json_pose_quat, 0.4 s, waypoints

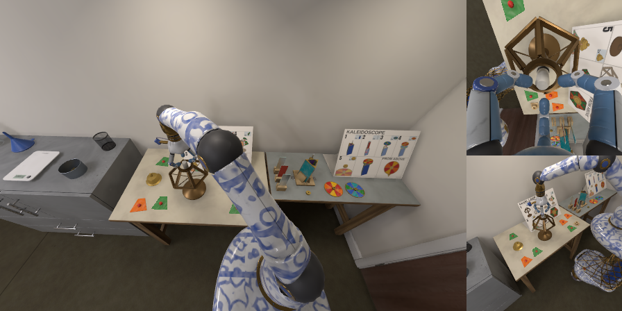R 475 399 261, -1 0 -100, 81 -59 -1, 44, tips 0 -28 133, 27 16 134, -26 15 133. Base. Camera 18 154 833, 66 2 -75, 3 -100 0
{"arm": {"position": [0.475, 0.399, 0.261], "rotation": [0.005, -0.891, -0.454, 0.005], "gripper": 0.044, "thumb": [0.000, -0.028, 0.133], "index": [0.027, 0.016, 0.134], "middle": [-0.026, 0.015, 0.133]}, "base": [0.000, 0.000, 0.000]}

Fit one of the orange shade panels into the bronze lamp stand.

{"arm": {"position": [0.475, 0.398, 0.271], "rotation": [0.004, -0.891, -0.454, 0.006], "gripper": 0.035, "thumb": [0.000, -0.026, 0.133], "index": [0.022, 0.013, 0.132], "middle": [-0.022, 0.013, 0.132]}}
